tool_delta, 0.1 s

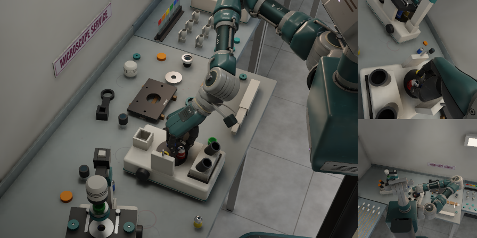R 59 1092 896, 0 100 -1, -93 -1 -37, 7, tips 14 31 124, 17 62 125, 6 45 69, -10 42 62, -22 40 56. Base. Camera 1186, 4 73 68, 100 -5 0

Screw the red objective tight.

R501500500500500500493t505509496i500492497r500500500l500500500 B500500500
